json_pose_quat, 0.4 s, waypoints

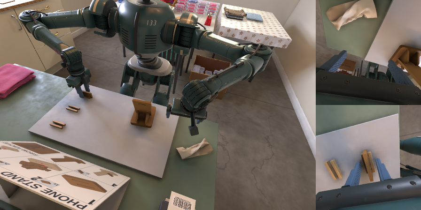R 341 -210 857, 0 0 -100, -100 1 0, 39. L 399 302 950, -35 -4 -94, 12 -99 0, 110. Base. Camera 803 278 1418, -67 -14 -73, -29 95 9
{"right": {"position": [0.341, -0.210, 0.857], "rotation": [0.001, -0.705, 0.709, 0.001], "gripper": 0.039}, "left": {"position": [0.399, 0.302, 0.950], "rotation": [0.011, 0.982, 0.060, -0.177], "gripper": 0.110}, "base": [0.000, 0.000, 0.000]}

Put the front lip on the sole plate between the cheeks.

{"right": {"position": [0.341, -0.210, 0.858], "rotation": [0.003, -0.708, 0.706, 0.003], "gripper": 0.030}, "left": {"position": [0.399, 0.301, 0.950], "rotation": [0.010, 0.982, 0.061, -0.179]}}
